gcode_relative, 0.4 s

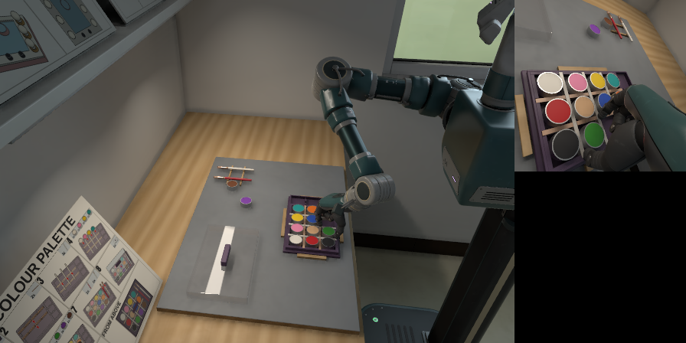R 371 19 48, 0 1 -100, 71 -71 -1, 29, tips 15 17 124, 16 79 126, 6 43 74, -10 39 65, -21 39 59. Base. Camera 475 836 798, 10 -81 -57, -99 -13 1

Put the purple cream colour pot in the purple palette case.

G91 G1 X3.6 Y-1.5 Z16.7 A0.0 B0.0 C0.0 S26.2
M100 (thumb) -0.3 1.0 0.0
M100 (index) -0.7 -1.4 -0.2
M100 (ring) 0.1 1.0 0.6
